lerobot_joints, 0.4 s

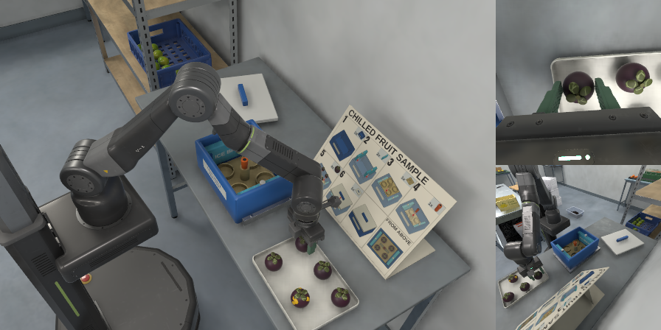R joints 43 55 69 4 53 -38, 465 -456 52, 8 -1 -100, -12 -99 0, 52. Torso joints 450. Base. Camera -70 -905 1130, 40 54 -74, 80 -60 0
{"j1.pos": 43.3, "j2.pos": 54.6, "j3.pos": 69.1, "j4.pos": 3.7, "j5.pos": 52.6, "j6.pos": -38.3, "grip.pos": 47, "t1.pos": 450.1, "forward.pos": 0.0, "left.pos": 0.0, "turn_left.pos": 0.0}

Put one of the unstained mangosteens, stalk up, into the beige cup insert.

{"j1.pos": 41.8, "j2.pos": 47.5, "j3.pos": 69.0, "j4.pos": 3.2, "j5.pos": 59.7, "j6.pos": -36.2, "grip.pos": 43, "t1.pos": 450.1, "forward.pos": 0.0, "left.pos": -0.1, "turn_left.pos": 0.0}
